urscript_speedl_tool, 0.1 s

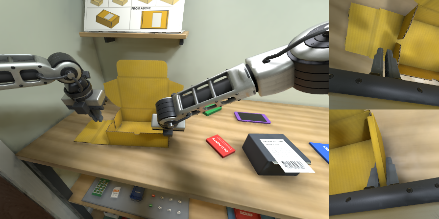R 17 370 404, 4 82 57, 100 0 -7, 9. L -247 299 386, 1 96 27, 100 0 -3, 6. Base. Head 0 34. Camera 1196, 0 56 83, 100 0 0

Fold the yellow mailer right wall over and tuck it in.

speedl(in_tool([-0.121, 0.198, -0.083, 0.00, 0.00, 0.00]), a=5) # right
rq_move(237) # right
speedl(in_tool([-0.100, -0.035, -0.007, -0.02, -0.52, -0.02]), a=5) # left
rq_move(245) # left
set_base([0.000, 0.000, 0.00])
set_head([0.00, 0.00])
